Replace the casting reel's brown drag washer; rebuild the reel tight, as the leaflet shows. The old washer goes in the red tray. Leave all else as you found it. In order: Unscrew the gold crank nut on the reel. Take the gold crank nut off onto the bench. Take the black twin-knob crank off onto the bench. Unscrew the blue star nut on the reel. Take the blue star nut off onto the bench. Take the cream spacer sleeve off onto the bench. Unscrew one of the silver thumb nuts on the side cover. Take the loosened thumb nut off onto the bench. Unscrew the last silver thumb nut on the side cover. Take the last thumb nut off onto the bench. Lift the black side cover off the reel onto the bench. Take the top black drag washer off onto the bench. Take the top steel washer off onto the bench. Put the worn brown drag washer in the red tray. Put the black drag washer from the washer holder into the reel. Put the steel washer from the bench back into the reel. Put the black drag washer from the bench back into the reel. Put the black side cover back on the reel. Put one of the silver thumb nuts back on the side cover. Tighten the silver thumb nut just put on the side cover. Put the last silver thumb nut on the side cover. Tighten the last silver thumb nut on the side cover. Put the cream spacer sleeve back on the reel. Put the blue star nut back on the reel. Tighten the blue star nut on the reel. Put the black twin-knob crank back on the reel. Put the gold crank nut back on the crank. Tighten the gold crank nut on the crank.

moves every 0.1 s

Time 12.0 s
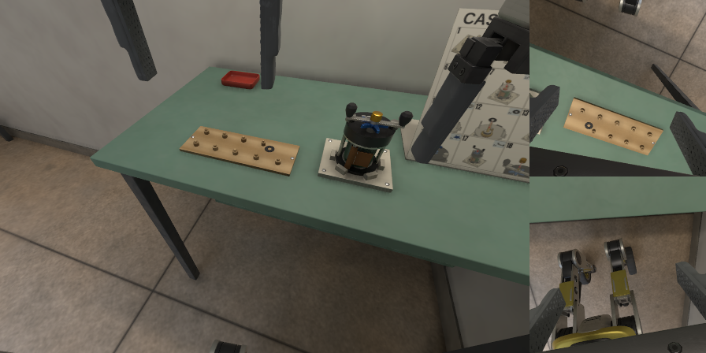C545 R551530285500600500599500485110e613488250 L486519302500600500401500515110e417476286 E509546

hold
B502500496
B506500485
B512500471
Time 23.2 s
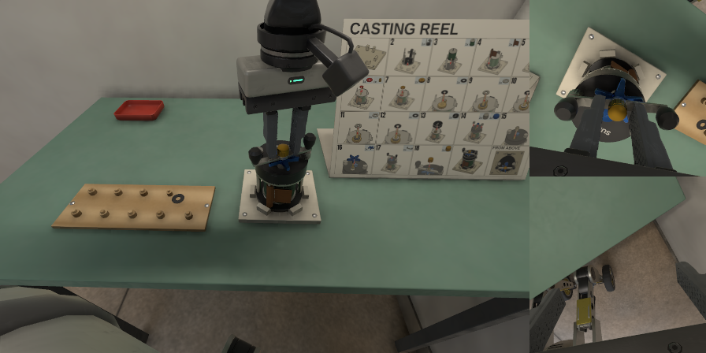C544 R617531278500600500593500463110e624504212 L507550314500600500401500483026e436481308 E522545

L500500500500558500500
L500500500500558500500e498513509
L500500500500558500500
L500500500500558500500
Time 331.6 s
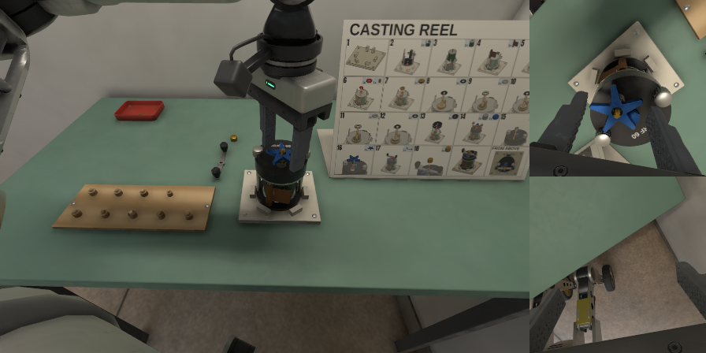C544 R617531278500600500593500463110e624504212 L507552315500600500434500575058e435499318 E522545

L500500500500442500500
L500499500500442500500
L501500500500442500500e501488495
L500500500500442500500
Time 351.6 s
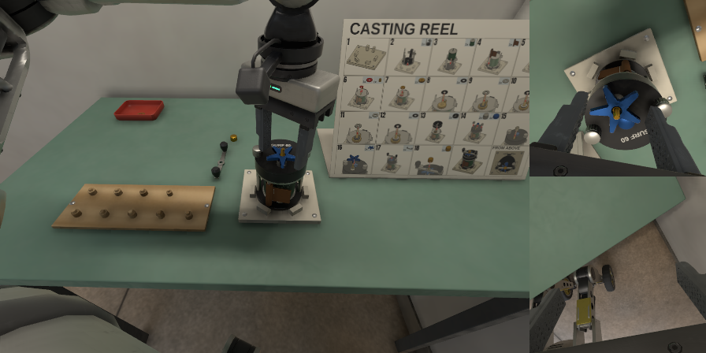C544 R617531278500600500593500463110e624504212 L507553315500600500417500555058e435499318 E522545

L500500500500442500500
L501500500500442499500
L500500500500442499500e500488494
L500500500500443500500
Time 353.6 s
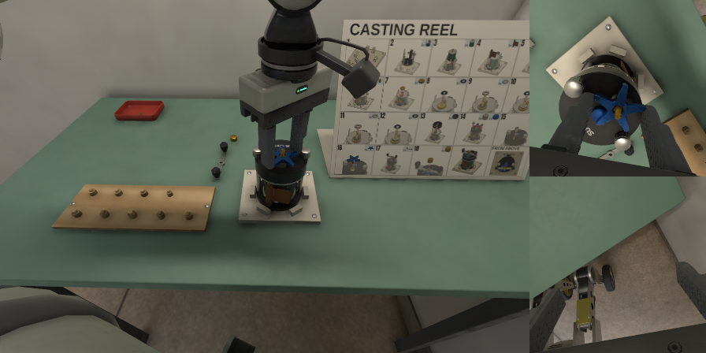C544 R616531278500600500593500463110e624504212 L507553315500600500415500447048e435492315 E522545

L499500500500558500500e499511505
L499500500500558500500
L499500500500558500500
L499500500500558501500e501510504
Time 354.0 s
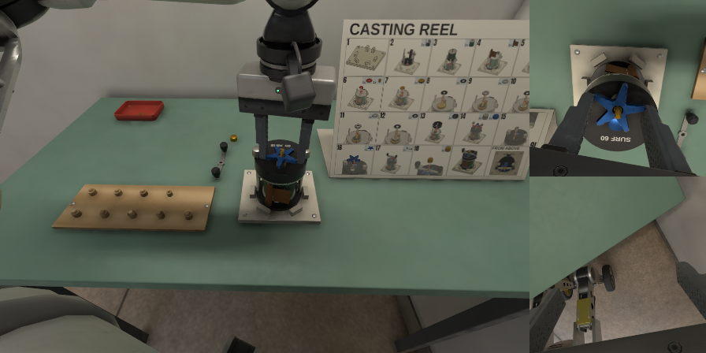C544 R616531278500600500593500463110e624504211 L507553315501600500402501520048e435498317 E522545

L499500500500558501500
L499500500500558501500
L499500500500558501500e501508504
L499500500500558501500
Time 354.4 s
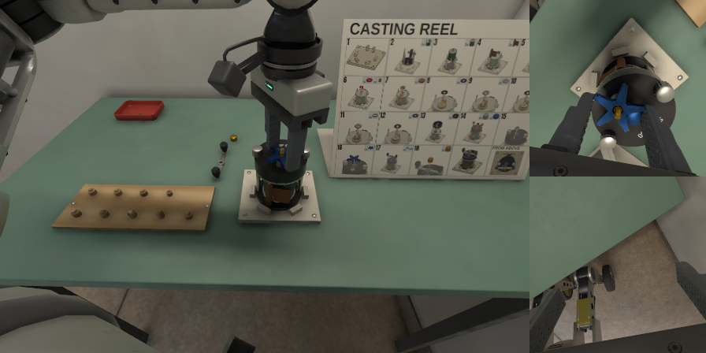C544 R616531278500600500593500463110e624504212 L507553315500600500463500593048e435502319 E522545

L499500500500558501500
L499500501500558500500e501507502
L500500501500558500500
L500500500501558500500
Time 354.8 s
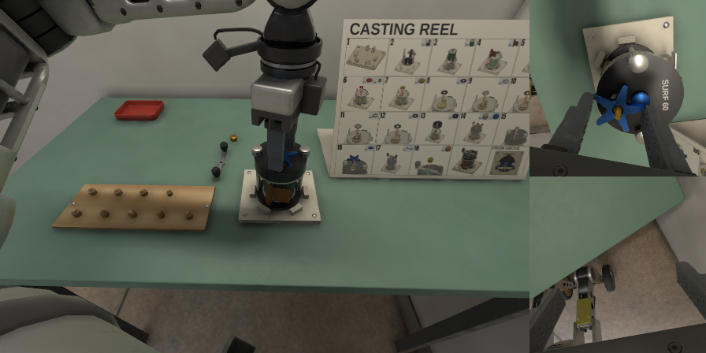C544 R617531278500600500593500463110e624504212 L507553315500600500548500588048e435506320 E522545

L500500500501558500500
L500500500500558500500e501506502
L500499500500558500500
L500499500500558500500
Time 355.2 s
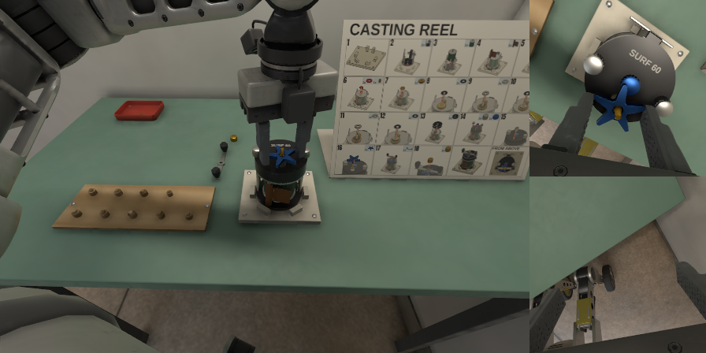C544 R616531278500600500593500463110e624504211 L507553315500600500598500519047e436509321 E522545

L500499500500558500500e502508502
L500499500500558500500
L500499500500558500500e502504501
L500499500500558500500
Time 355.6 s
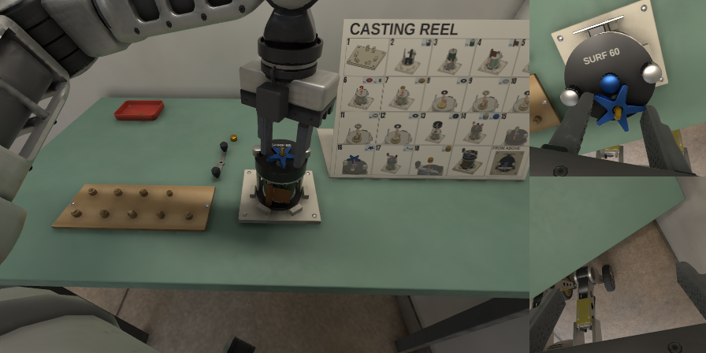C544 R617531278500600500593500463110e624504211 L507553315500600500578500437047e437513322 E522545

L500499500500558500500
L500499500500554500511
L500499500500534500500
L500499500501512500500
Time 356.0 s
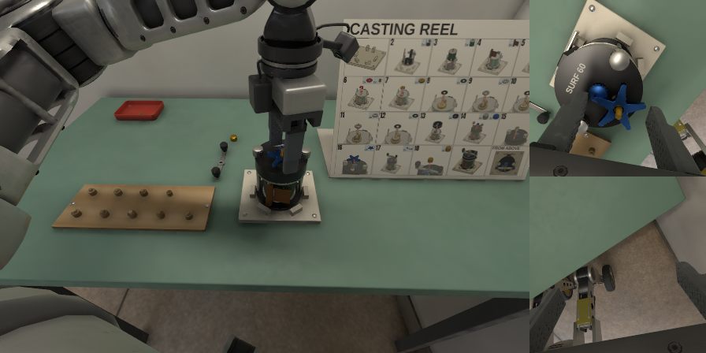C544 R617531278500600500593500463110e624504212 L507553315500600500526500403058e438516323 E522545

hold
L500500500500496500500
L500500500499477500500e498495499
L500500500500456500500
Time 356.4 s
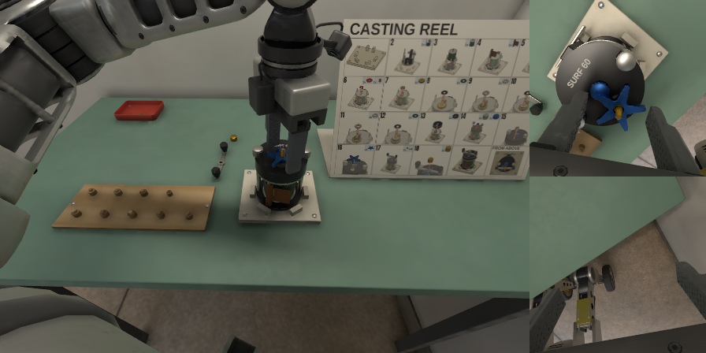C544 R616531278500600500593500463110e624504212 L507553315500600500539500408058e437515323 E522545

L500500500500446500500
L500501500500444500500e498492498
L500500500500444500500
L500500500500445500500
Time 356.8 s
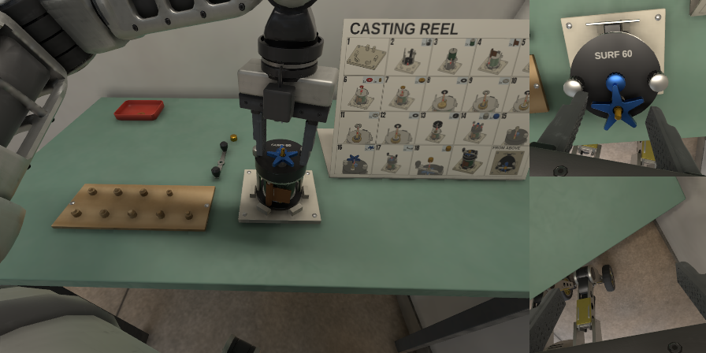C544 R617531278500600500593500463110e624504212 L507553315500600500597500477058e437512322 E522545

L499500500500445500500e498492498
L499500500500445500500
L500499500500445500500
L500500500500444500500e499490497
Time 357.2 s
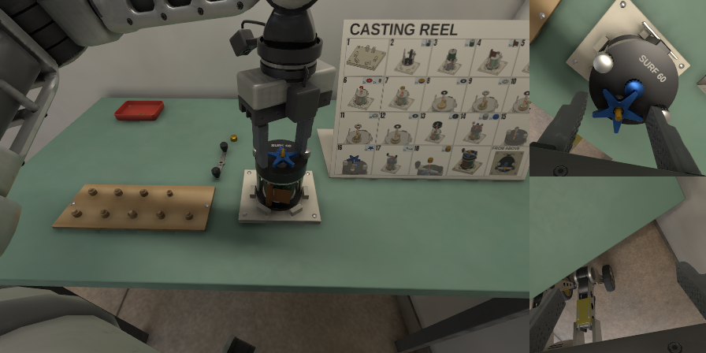C544 R617531278500600500593500463110e624504212 L507553315500600500583500556058e436509321 E522545

L500500500500444500500
L500500500500445500500
L500500500500445500500
L500500500500445500500e499490497
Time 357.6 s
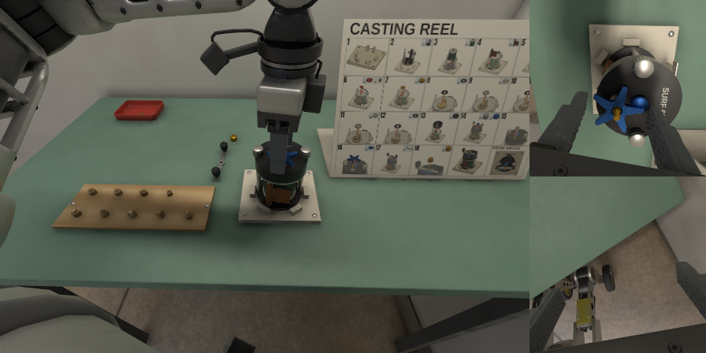C544 R617531278500600500593500463110e624504212 L507553315500600500513500599058e436505320 E522545

L500500500500445500500
L500500500500444500500
L500500500500444500500e499490496
L500500500500445500500
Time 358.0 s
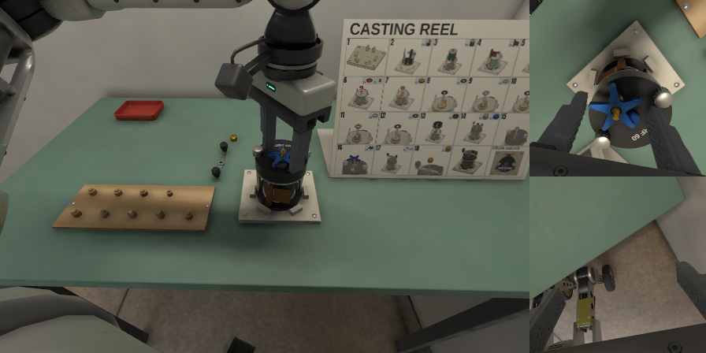C544 R617531278500600500593500463110e624504211 L507553315500600500435500576058e435501319 E522545

L500499500500445500500
L500500499500445499500e499490496
L500500499500445499500
L500500500500444500500
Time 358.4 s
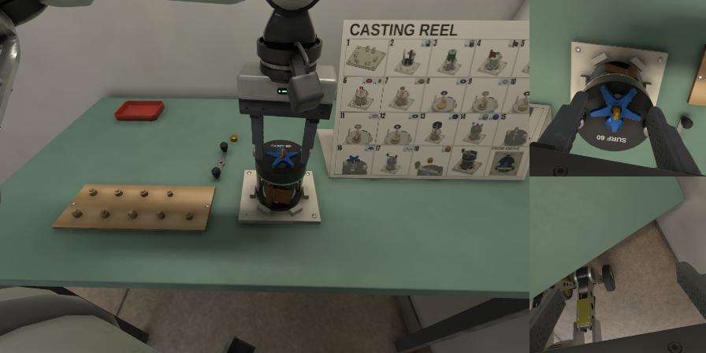C544 R617531278500600500593500463110e624504212 L507553315500600500400500503058e435497317 E522545

L500500500500444500500e501488494
L501500500500449500500
L500500500500468500500
hold
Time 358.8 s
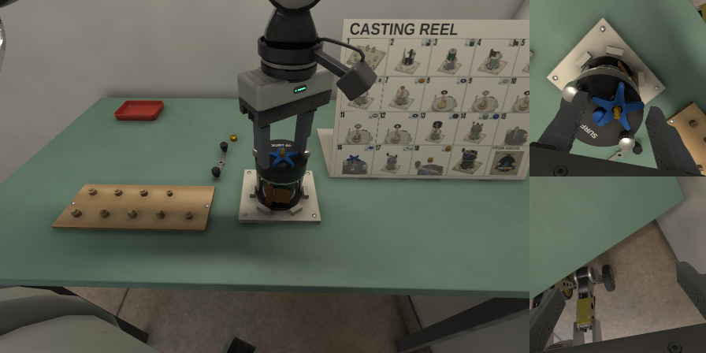C544 R617531278500600500593500463110e624504212 L507553315500600500416500445058e435493315 E522545

hold
hold
L500500500500500500460
L500500500500500500460
L500500500500500500460
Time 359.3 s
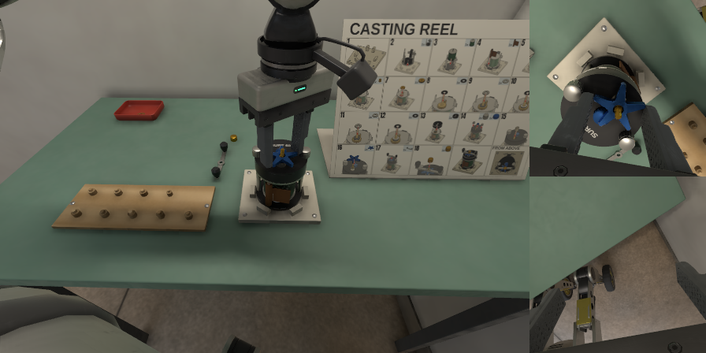C544 R617531278500600500593500463110e624504212 L507553315500600500416500445048e435493315 E522545

L500500500500500500490
L500500500500513500490
L499500500500535500490
L499500500500550500500e499508504
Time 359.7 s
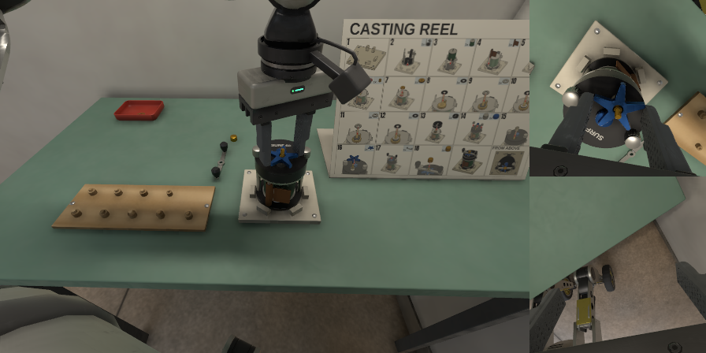C544 R616531278500600500593500463110e624504212 L507553315500600500405500467048e435495316 E522545

L499500500500554500500
L499500501500555500500
L499500501500555501500e501509504
L499500501500555501500
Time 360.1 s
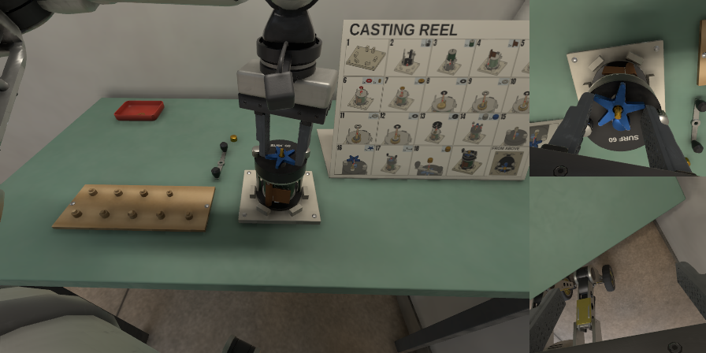C544 R616531278500600500593500463110e624504211 L507553315500600500412501547047e435499318 E522545

L499500501500555501500
L499500501500555501500e501508503
L499500501501556500500
L500500501501556500500
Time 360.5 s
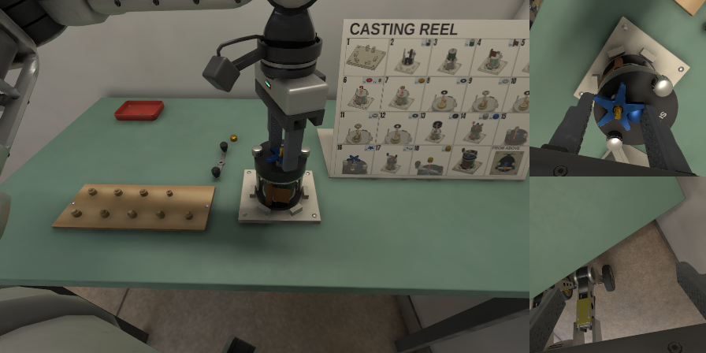C544 R617531278500600500593500463110e624504212 L507553315500600499466501594047e435503319 E522545

L500500501501555500500e502505502
L500500501501555500500
L500500501501555500500
L501500501501555500500
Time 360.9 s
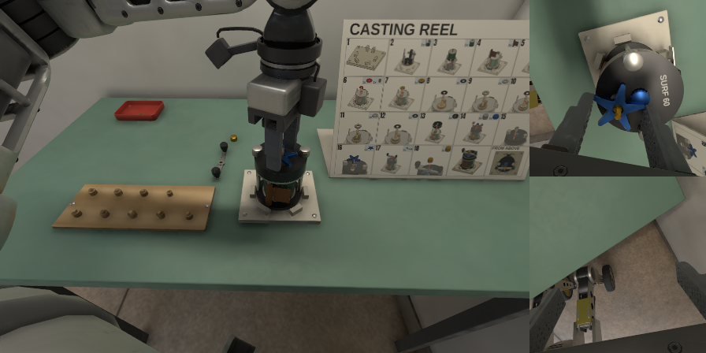C544 R616531278500600500593500463110e624504212 L507553315500600500556500583047e436507321 E522545

L501500501501555500500e503506502
L501500501500555500500
L501500501500555500500
L500500501500556500500e501507502
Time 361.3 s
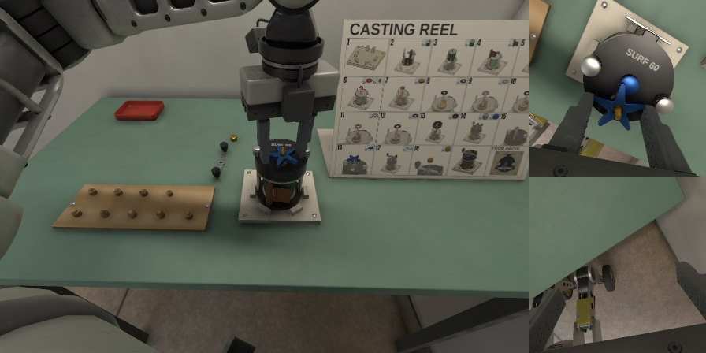C544 R617531278500600500593500463110e624504212 L507553315500600499599500514047e437511322 E522545

L500500500501556500500
L500500500501543500500
L500500500500520500500
L500499501500505500500
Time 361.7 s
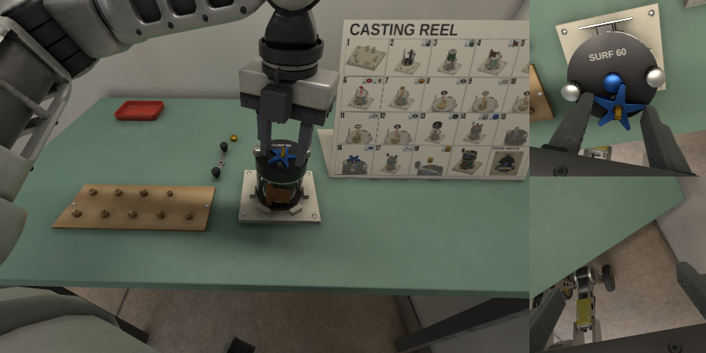C544 R617531278500600500593500463110e624504212 L507553315500600500590500456047e437513322 E522545

hold
hold
L501500500500514500500
L501500500500525500500e501500500
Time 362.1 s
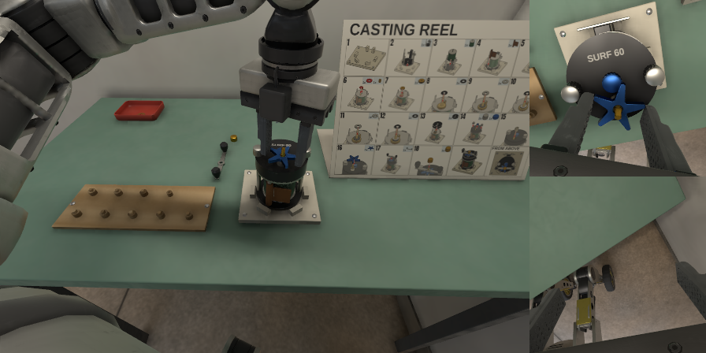C544 R617531278500600500593500463110e624504212 L507553315500600500586500448047e437513323 E522545

L500500500500519500500
hold
hold
hold
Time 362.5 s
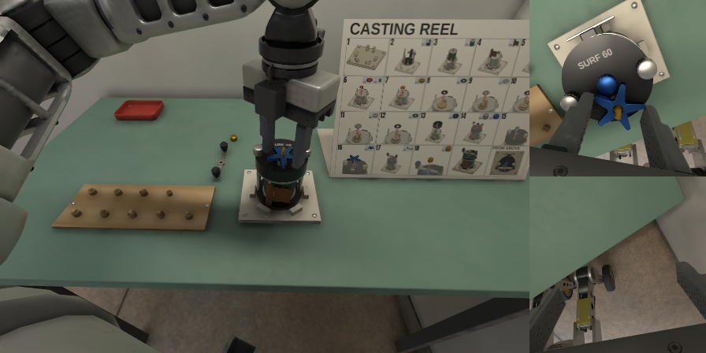C544 R617531278500600500593500463110e624504212 L507553315500600500576500435047e437513322 E522545

L500499500501503500500
L500499500500506500500
L500499500500505500500
hold
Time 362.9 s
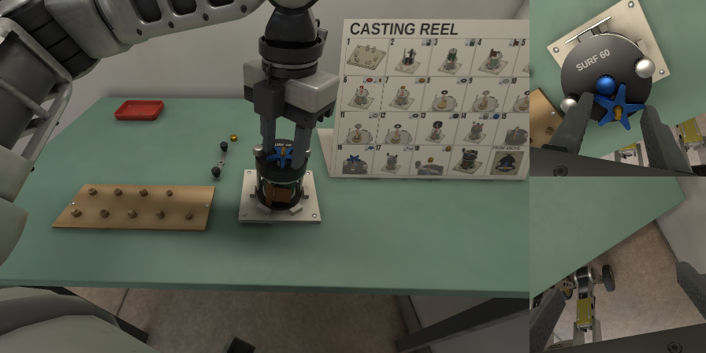C544 R617531278500600500593500463110e624504212 L507553315500600500573500431047e437513322 E522545

hold
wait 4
L500498500500503500500
L500498500500504500500
L500498500501503500500
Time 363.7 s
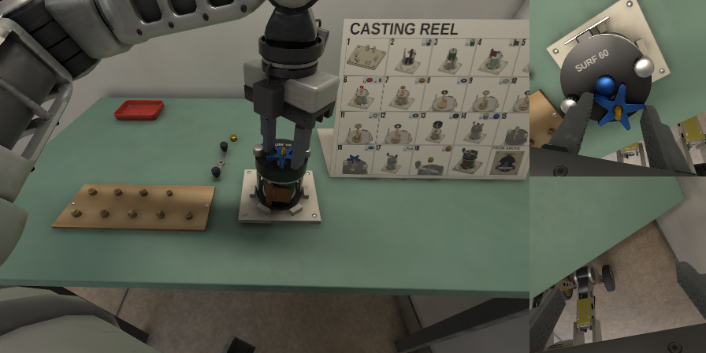C544 R617531278500600500593500463110e624504211 L507553315500600499571500430047e437513322 E522545

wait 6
L500497500
hold
hold
L500497500500501500511
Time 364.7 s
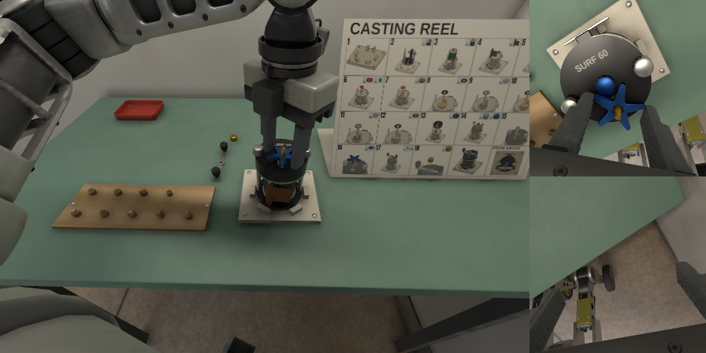C544 R617531278500600500593500463110e624504211 L507553315500600499570500429047e437513322 E522545

hold
hold
hold
L500502500501499500500
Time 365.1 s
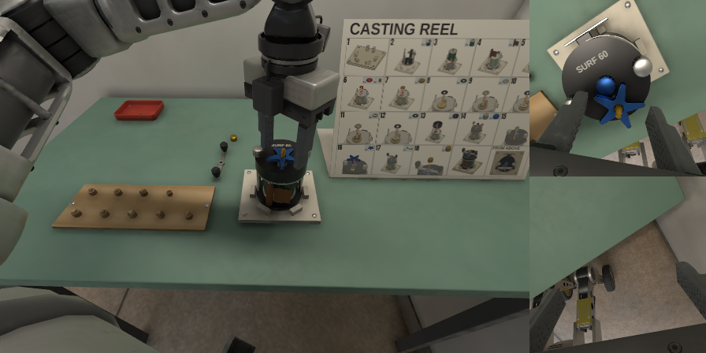C544 R616531278500600500593500463110e624504212 L507552315500600500570500429058e437513322 E522545

L500501500500496500500
L500500500500495500500
hold
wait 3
L500501500
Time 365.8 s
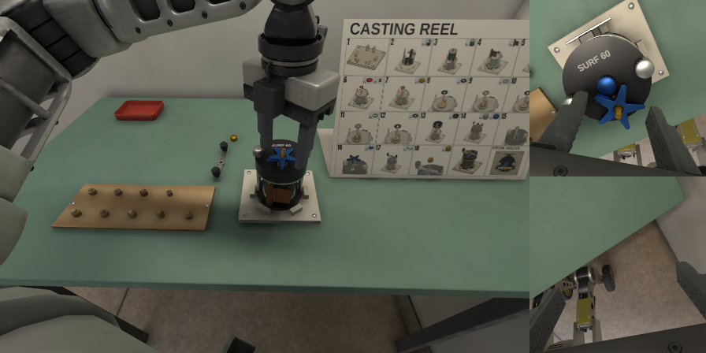C544 R617531278500600500593500463110e624504212 L507552315500600500573500432058e437513322 E522545

L500502500
hold
hold
hold
L500500500500500500460
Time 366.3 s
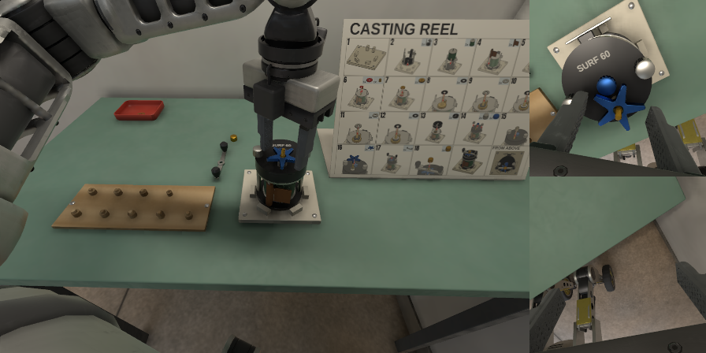C544 R617531278500600500593500463110e624504212 L507553315500600500573500432058e437513322 E522545

L500500500500500500460
L500500500500500500460
L500500500500500500490
L500500500500501500490
L500500500500504500490
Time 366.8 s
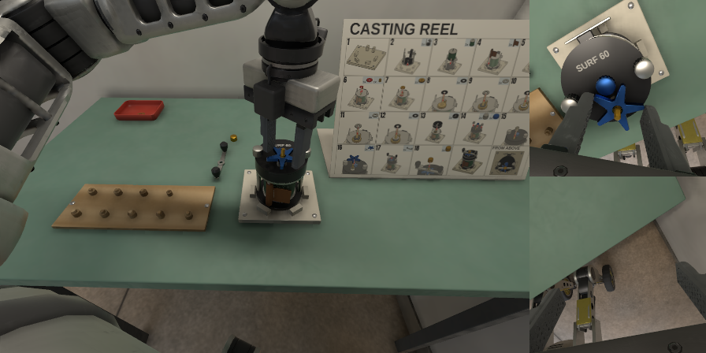C544 R617531278500600500593500463110e624504212 L507553315500600500573500432047e437513322 E522545

L500500500500504500500
L500500500500503500500
hold
hold
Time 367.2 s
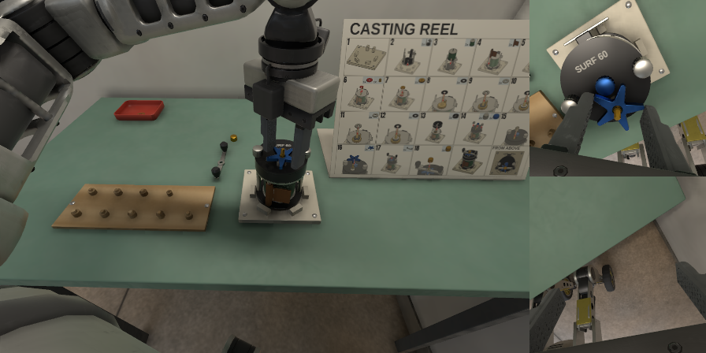C544 R617531278500600500593500463110e624504212 L507553315500600500571500429047e437514322 E522545

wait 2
L500500500500504500500
L500500500500506500500
hold
L501500500500503500500
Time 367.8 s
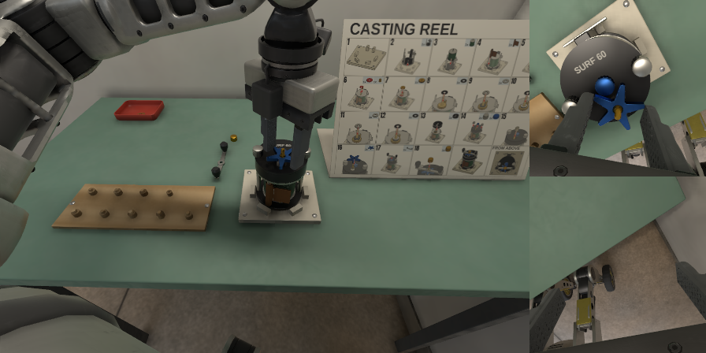C544 R617531278500600500593500463110e624504212 L507553315500600500568500427048e437514323 E522545

hold
hold
L501500500500502500510
hold
hold
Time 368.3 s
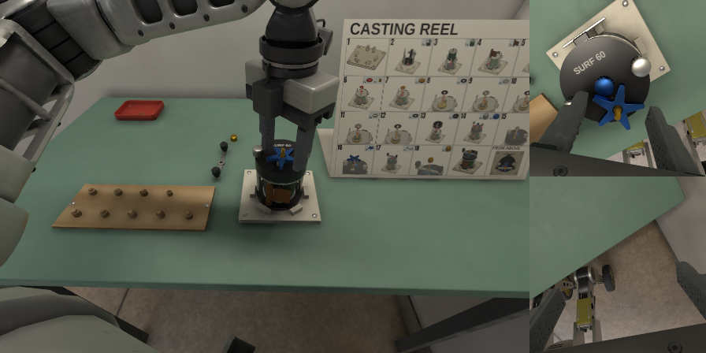C544 R617531278500600500593500463110e624504212 L507553315500600500567500426058e438514323 E522545

hold
hold
hold
L500491500
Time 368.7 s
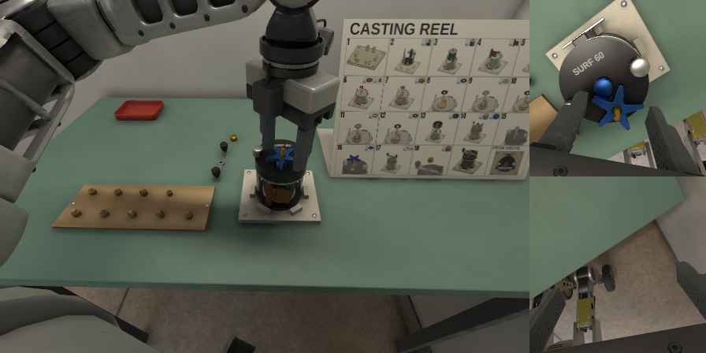C544 R617531278500600500593500463110e624504212 L507553315500600500566500425058e438514323 E522545

L498482502500499500500e498483496
L491482508500497500500e489481494
L482487516500493500469e481490494
L471495527500486500500e472500493
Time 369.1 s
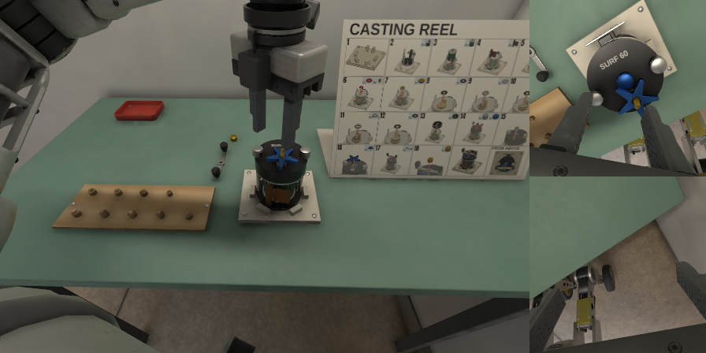C544 R616531278500600500593500463110e624504212 L503546318500600500570500429049e433508321 E522545

L463503534500481500500e466508492
L460511537500478500500e466512491
L460519537500477500500e468513490
L463528534500477500500e472515490
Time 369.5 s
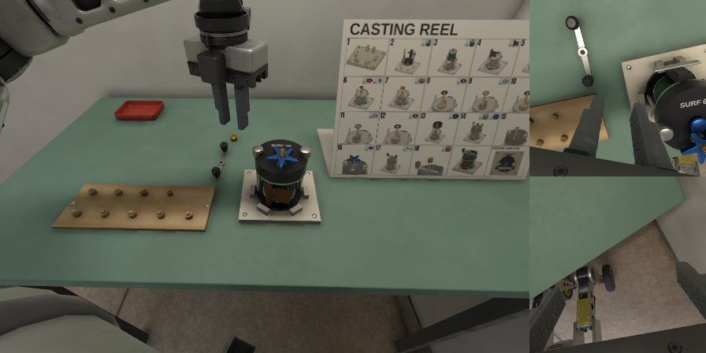C544 R616531278500600500593500463110e624504212 L485552336500600500591499459027e419513317 E522545

L468535529500478500500
L476541522501479501500
L484542515501481501500
L491534508500486500500
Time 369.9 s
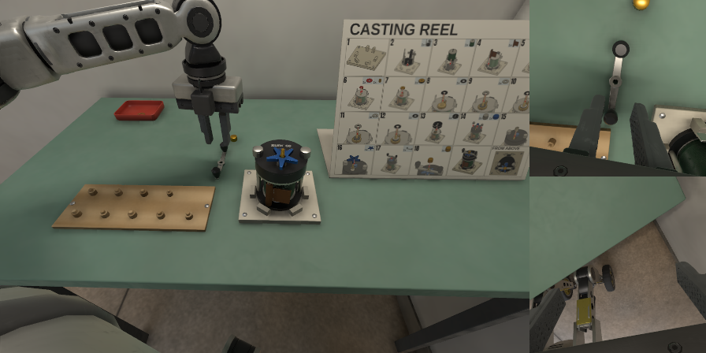C544 R617531278500600500593500463110e624504211 L475570344500600500599500488027e411520313 E522545

L496523503500490500500
L499512501
hold
hold
hold
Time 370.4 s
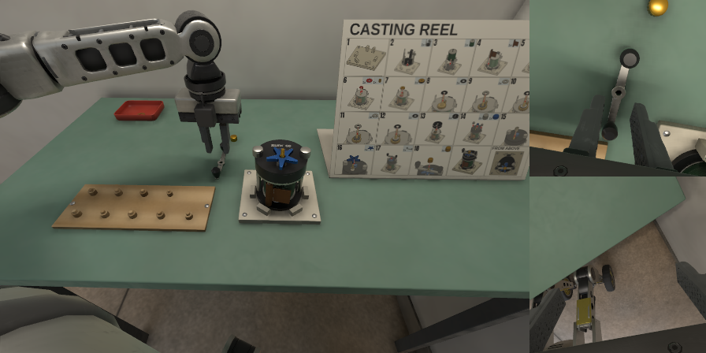C544 R617531278500600500593500463110e624504212 L475574345500600500600500494027e410523313 E522545

L501507500
L501515500500501500500
L500520500
L500519500
